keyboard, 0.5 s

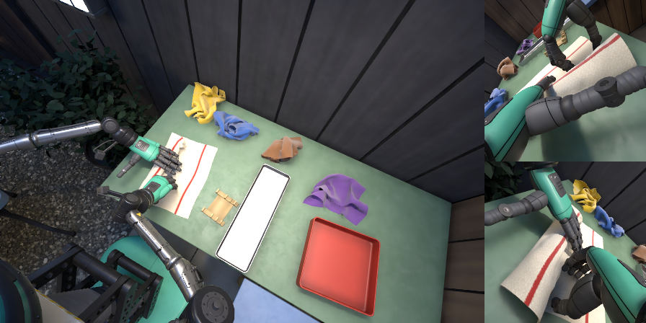R -255 783 242, -3 100 0, 37 1 93, 50, tips 15 15 124, 21 79 125, 4 79 125, -13 80 122, -28 82 109. L -301 814 365, 8 100 -4, -92 9 37, 96, tips 122 -3 33, 27 -143 97, 4 -154 102, -17 -145 97, -40 -123 84. Base. Camera 1560, 5 90 43, 100 -5 0

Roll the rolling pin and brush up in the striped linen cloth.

R> a10 w5
